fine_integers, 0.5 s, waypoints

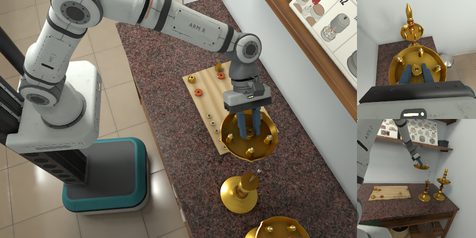R 658 -227 380, 11 -65 -75, -98 -18 1, 28. Base. Camera 456 -515 1060, 2 45 -89, 100 -8 -2
65850,-22738,38013,19821,-16421,7408,2765,0,0,0

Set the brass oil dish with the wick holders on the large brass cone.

67691,-31369,38098,20043,-16166,7642,1644,-18,-1,1
